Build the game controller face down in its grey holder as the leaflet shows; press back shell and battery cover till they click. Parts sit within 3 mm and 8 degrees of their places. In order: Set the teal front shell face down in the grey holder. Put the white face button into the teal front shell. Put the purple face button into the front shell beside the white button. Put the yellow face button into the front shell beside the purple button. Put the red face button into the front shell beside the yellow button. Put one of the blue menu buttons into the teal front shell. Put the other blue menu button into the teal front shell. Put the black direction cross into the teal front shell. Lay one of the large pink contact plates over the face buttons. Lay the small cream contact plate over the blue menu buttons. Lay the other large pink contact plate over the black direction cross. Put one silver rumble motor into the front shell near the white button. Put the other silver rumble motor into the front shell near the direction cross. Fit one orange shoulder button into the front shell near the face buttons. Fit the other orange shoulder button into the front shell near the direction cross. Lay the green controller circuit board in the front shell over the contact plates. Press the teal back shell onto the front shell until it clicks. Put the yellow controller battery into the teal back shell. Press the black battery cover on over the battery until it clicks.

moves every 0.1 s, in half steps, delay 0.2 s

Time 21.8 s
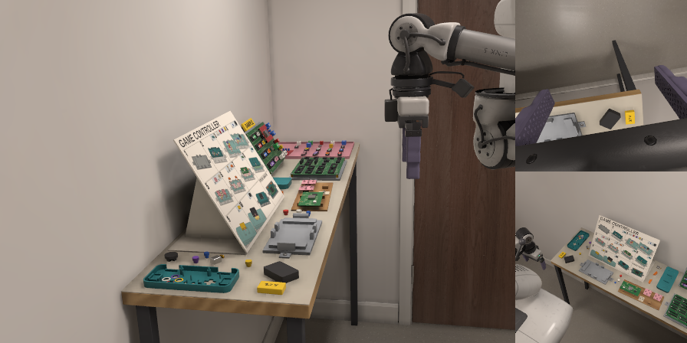C514 R564562481499600500481500402110e641530442

hold
R500494500
R500480500e500482500
R500464500e500464500
R500454500e500454500
R500450500e498454501
R500452500e498456501
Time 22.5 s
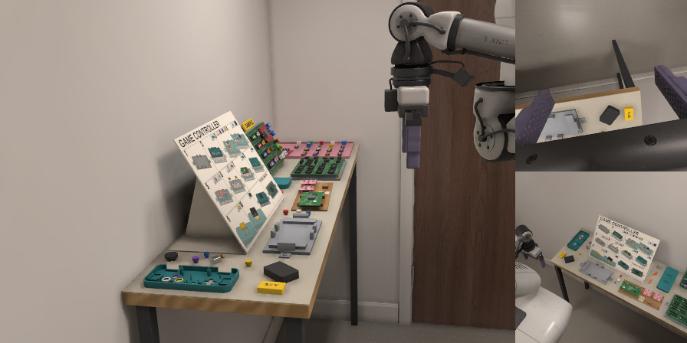C514 R564556481499600500481500402110e641526443

R500462500e500460500
R500476500e502468499
R500492500
hold
hold
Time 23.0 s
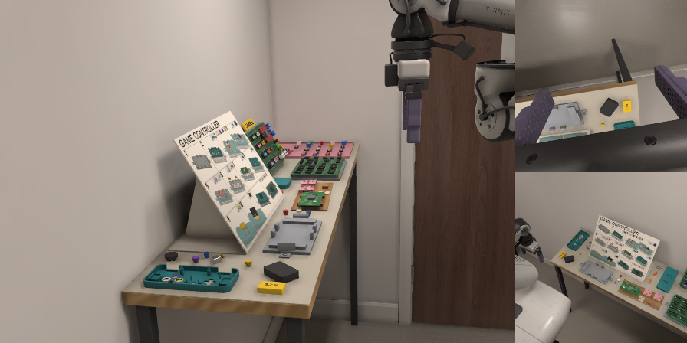C514 R564546481499600500481500402110e641515443

hold
hold
Re495506495
Re485520490
Re484526488
hold
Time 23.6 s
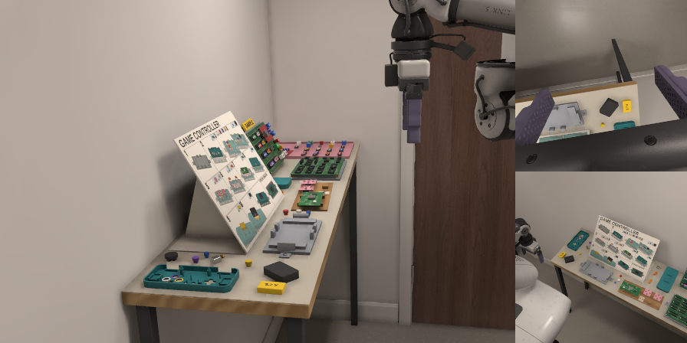C514 R564547481499600500481500402110e641515442

hold
hold
B505498498
B517494494
B532489489
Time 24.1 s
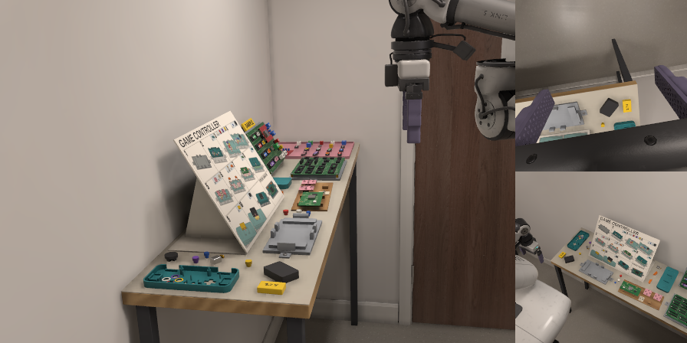C514 R564547481499600500481500402110e639518441

B544485485
B550483483
B547484483
B537488487
B521493492
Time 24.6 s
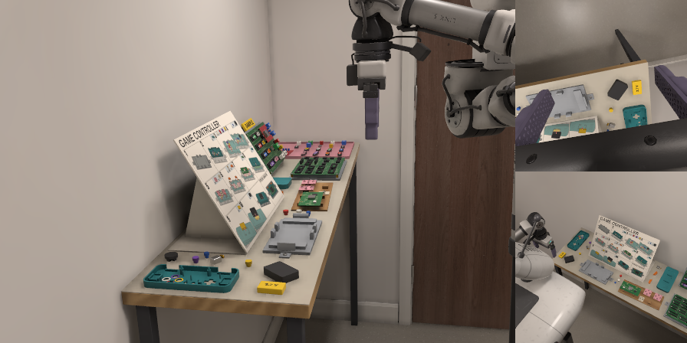C514 R547547496499600500477500403110e620518452

hold
hold
hold
hold
hold
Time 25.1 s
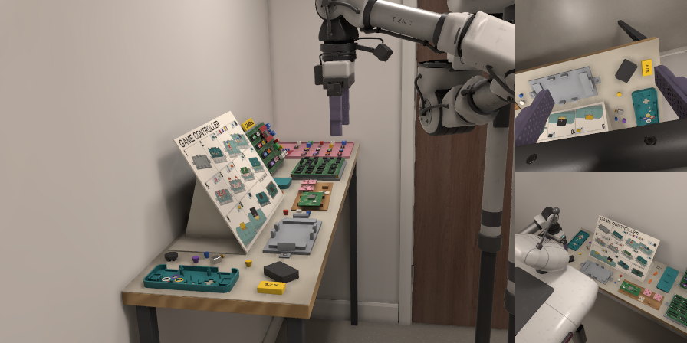C514 R537547505499600500474500403110e609518459

hold
hold
hold
R497504503500496500500
R492508507500492500500
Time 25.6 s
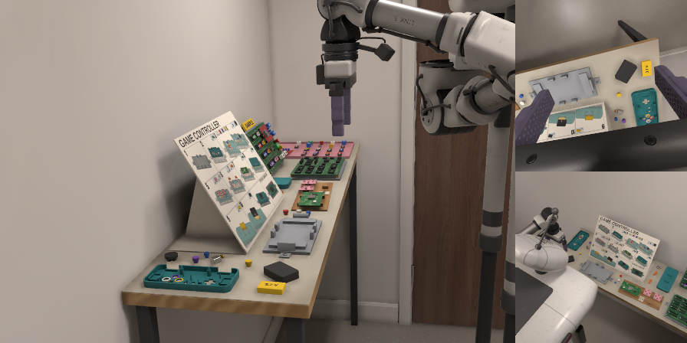C514 R537547505499600500474500403110e609518459

R485512512500486500500e480502498
R478518516500478500500e472504497
R474524522502472499500e466502499
R469528528500466500500e460500499
R467532533500460500500e454500501
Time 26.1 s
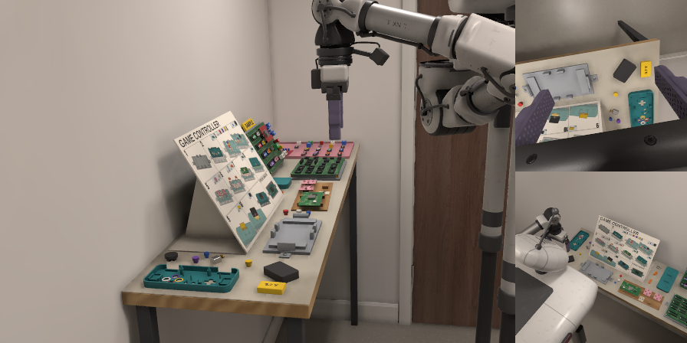C514 R534549507499600500485500401110e606518459

R463536538500456500500e448502501
R462542543500454500500e443500505
R463544547500450500500e443502505
R466546550500448500500e441504508
R468548554500446500500e440502510
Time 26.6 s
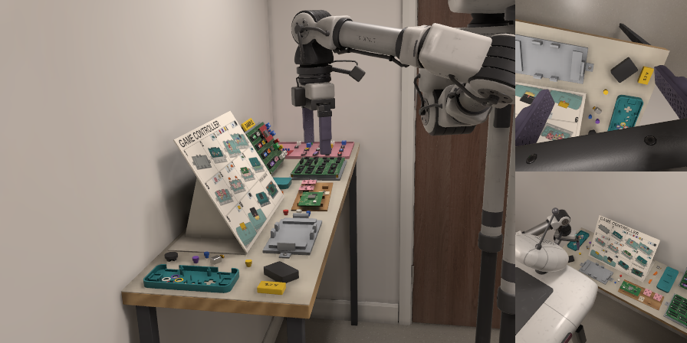C514 R525558516500600500521500402110e592518460

R470550553500446500500e439504513
R474548553500446500500e441504514
R479548554501448502500e445504517
R480546553501450502500e447502518
R485542550500454500500e450502520
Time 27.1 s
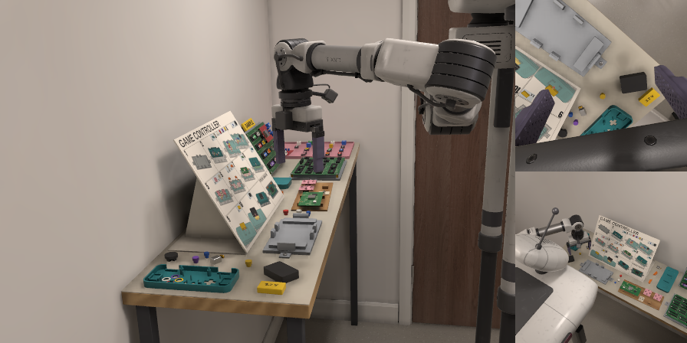C514 R517571530501600500565500424110e576519463

R490540546500458500500e454502520
R493536541498462501500e460502518
R494530536499466503500
R495526529501472502500
R499520522500478500500
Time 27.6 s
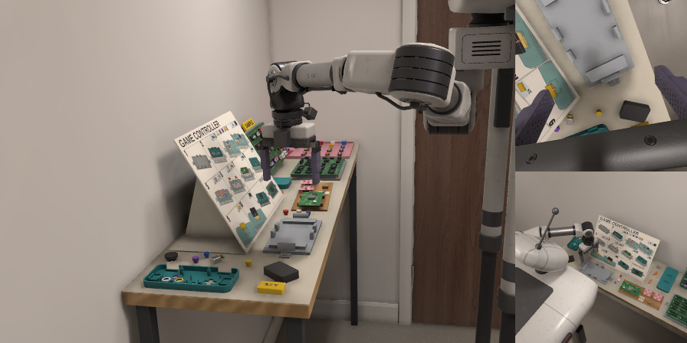C514 R513583543500600500590500457110e563519468

R500514517500486500500
R500508511500492500500
hold
hold
hold
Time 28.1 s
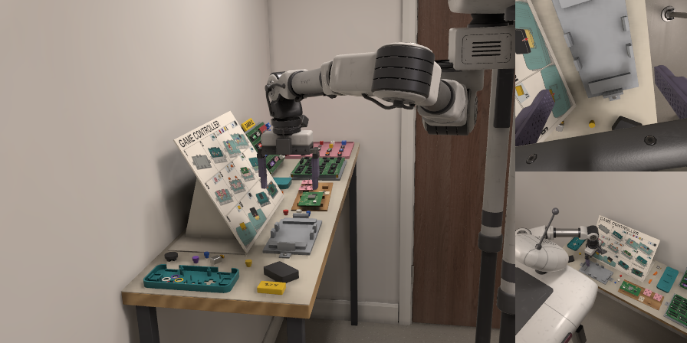C514 R512588549500600500596500473110e557519472

hold
R488492489502490499488
R471484476504476499500
R449484458506460500500
R432492445506446500500
R423500436509438501500
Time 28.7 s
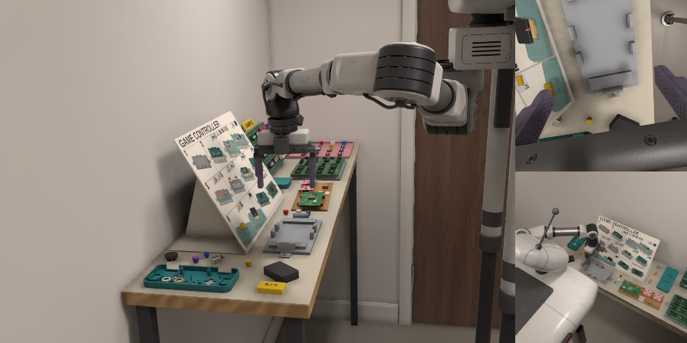C514 R509586547501600501598500482110e559518471

R418502433509436501500
R415506432508434504500
R416510434506434504500
R416514434506434506500
R415516432506436506500
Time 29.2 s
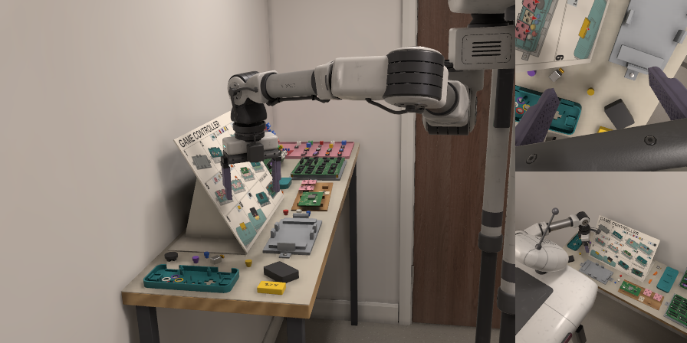C514 R489586530498600509593499536098e561521469

R412518431505436507500
R414524430505434507500
R418530433503436509500
R424536440503442509500
R442542455502458506500
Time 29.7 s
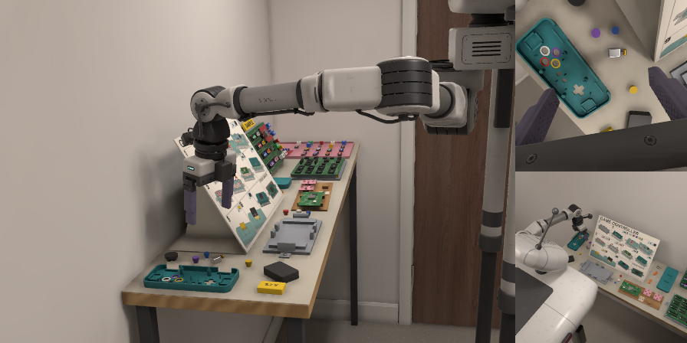C514 R467591512487599510556499583098e556524470

R462544471499472504500
R481528488
R494510496499496503500
hold
hold
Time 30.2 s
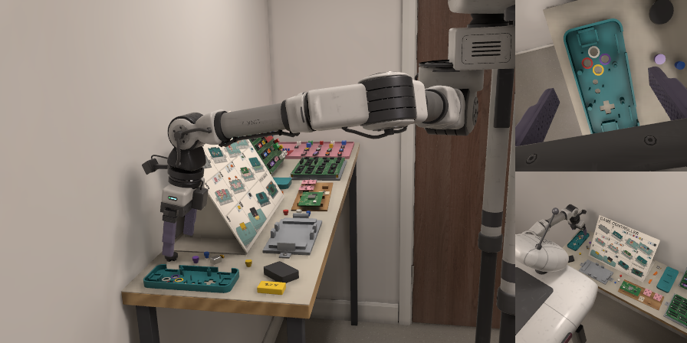C514 R453600501480598506524499597098e551530473

R514512497
R527526493
R531540491
R523548494
R512548498
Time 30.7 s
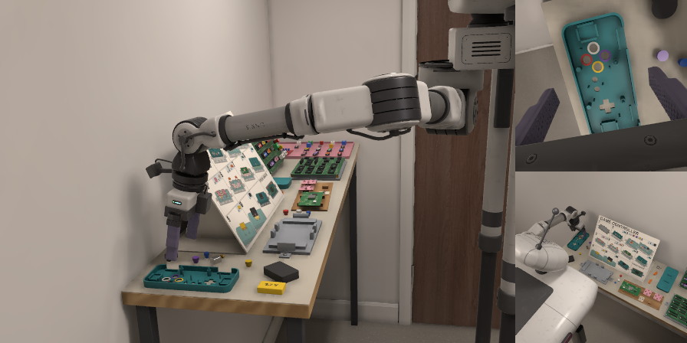C514 R456603500480598505524500597098e553531471

R504542501
R502532499
R500526500
R498520501
R500516500
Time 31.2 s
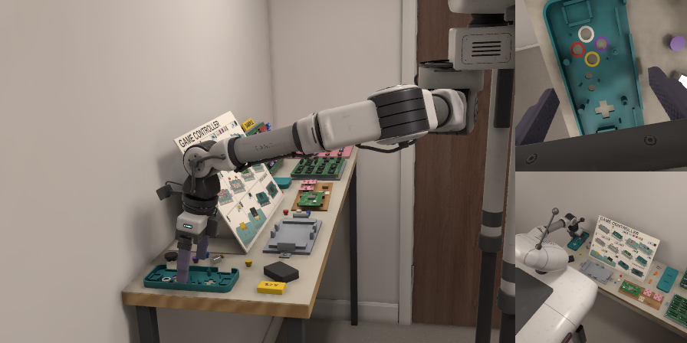C514 R459614500480598505524500597098e555535469

R500510500
R500508500
hold
hold
R500500500500500500481
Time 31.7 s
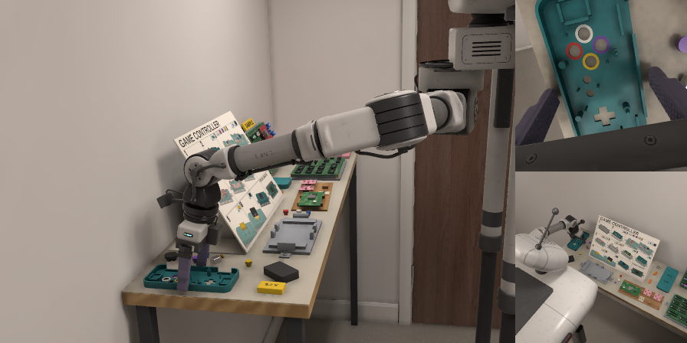C514 R459618500480598505524500597098e554537469

hold
hold
hold
hold
hold
R500500500500500500495
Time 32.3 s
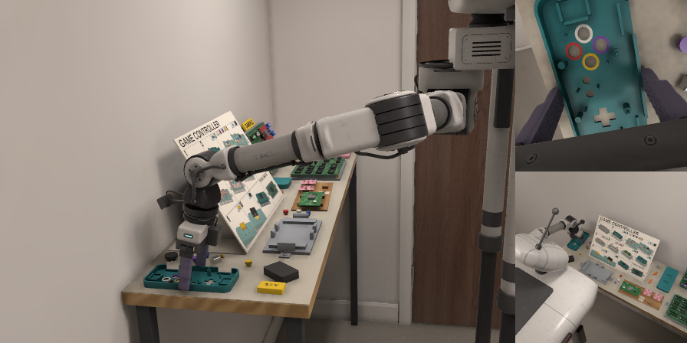C514 R459618500480598505524500597083e554538469

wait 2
R502480499
R510460499500498500500
R544456499500494500500
R582464499500488500500
R609470502500480500500
R620476509502474499500e592454472
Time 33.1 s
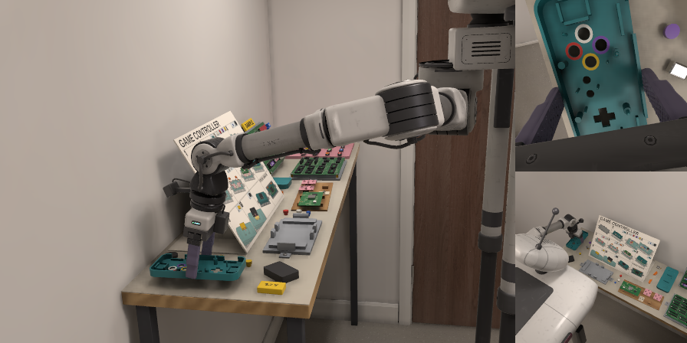C514 R465611499479598504521500598083e558533467

R620482524501466497500e583456482
R612484537501456497500e567456492
R595486554499446498500e537472498
R575486569499440498500e506492500
R549490580499438498500e466494512
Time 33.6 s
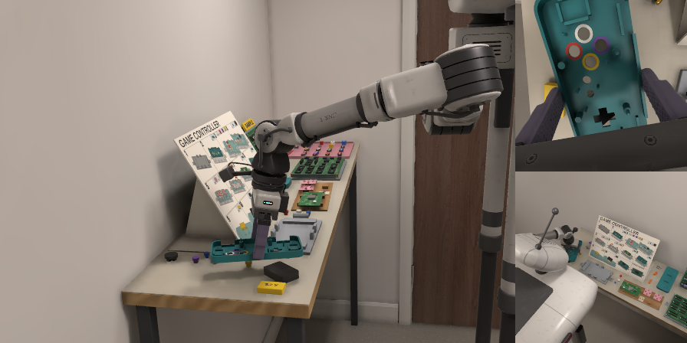C514 R495605505479598498490500599083e580521461

R528494586500438500500e436492522
R514498588500438500500e417520523
R507498588500438500500e407528530
R510502590502436499500
R514504588502438499500
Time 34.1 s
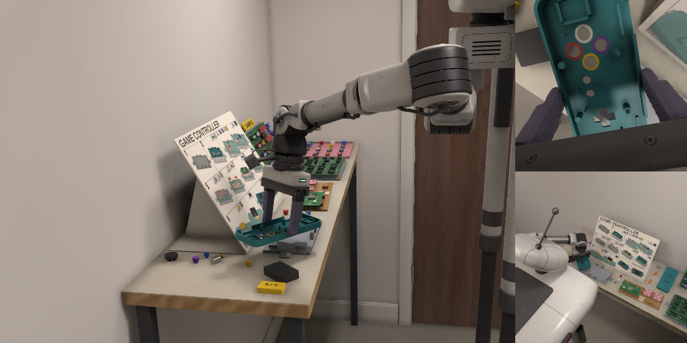C514 R505603527483598487438500578083e570520465

R524510583500440500500
R533514575500442500500
R533520558500454500500
R529522541500468500500
R518516521502482499500
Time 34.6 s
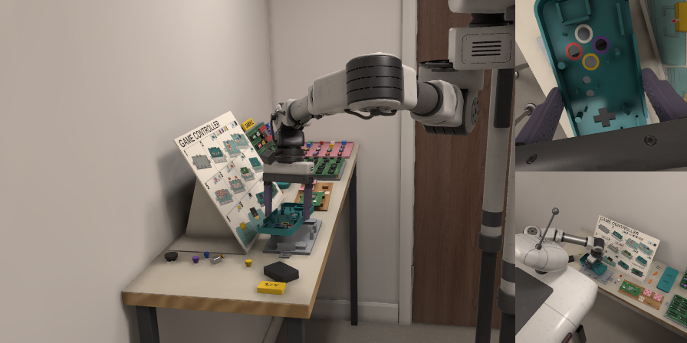C514 R511606549492598481406499534083e547522478

hold
R500502500
hold
hold
hold
R500506500498500501500
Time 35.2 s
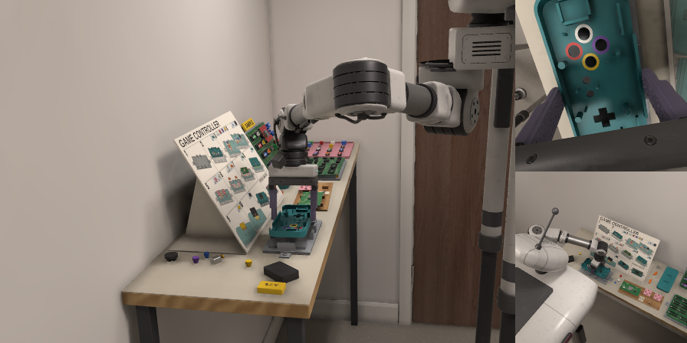C514 R514609553495598481403500524083e542524481

R500514500
R500518500
R500516500
R500514500
R500510500
R500510500
